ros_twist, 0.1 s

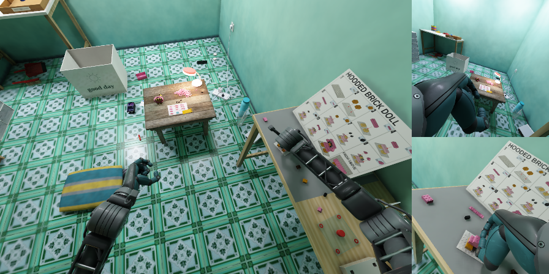R 506 -483 781, 3 0 -100, 30 -95 1, 0, tips 17 40 99, 20 54 101, 7 44 67, -10 41 60. L 471 116 922, 31 -68 -67, -91 -42 1, 13, tips 18 -27 107, 17 -67 107, 6 -44 74, -10 -40 66. Base. Head -13 60. Camera 227 -17 1515, 49 -11 -87, -23 -97 0

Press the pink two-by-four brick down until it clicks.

right_twist: {linear: {x: -0.005, y: 0.002, z: -0.006}, angular: {x: 0.00, y: 0.00, z: 0.00}}
right_gripper: {position: 0.000}
right_thumb: {thumb_x: -0.009, thumb_y: -0.007, thumb_z: 0.010}
right_index: {index_x: 0.000, index_y: 0.000, index_z: 0.000}
right_middle: {middle_x: 0.000, middle_y: 0.000, middle_z: 0.000}
right_ring: {ring_x: 0.000, ring_y: 0.000, ring_z: 0.000}
left_twist: {linear: {x: -0.034, y: 0.043, z: 0.013}, angular: {x: 0.03, y: 0.02, z: 0.00}}
left_gripper: {position: 0.013}
left_thumb: {thumb_x: 0.000, thumb_y: 0.000, thumb_z: 0.000}
left_index: {index_x: 0.000, index_y: 0.000, index_z: 0.000}
left_middle: {middle_x: 0.000, middle_y: 0.000, middle_z: 0.000}
left_ring: {ring_x: 0.000, ring_y: 0.000, ring_z: 0.000}
cmd_vel: {linear: {x: 0.000, y: 0.000}, angular: {z: 0.00}}
head: {pan: 0.00, tilt: 0.00}
